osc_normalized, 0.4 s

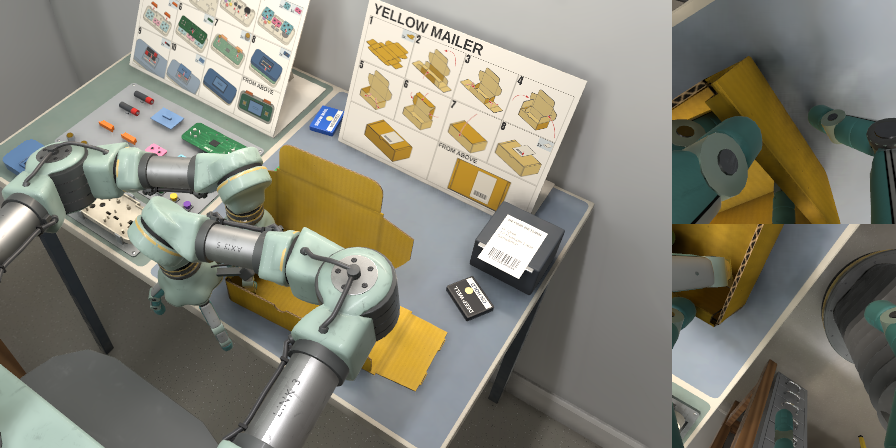R 396 92 66, 15 3 -99, -98 -9 -15, 137, tips 0 -80 145, 65 37 146, -65 37 147. L 518 98 22, -2 0 -100, -8 100 0, 44, tips 0 30 146, 26 -15 146, -26 -15 147. Base. Camera 24 -425 1015, 52 36 -78, 57 -82 0

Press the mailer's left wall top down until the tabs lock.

[-0.002, 0.001, 0.158, 0.000, 0.000, 0.000, -0.59, 0.000, 0.015, 0.001, 0.000, 0.000, 0.000, 0.000, 0.000, 0.000, 0.001, 0.004, -0.005, 0.000, 0.000, 0.000, 0.38, 0.000, 0.000, 0.000, 0.000, 0.000, 0.000, 0.000, 0.000, 0.000, 0.000, 0.000, 0.000]
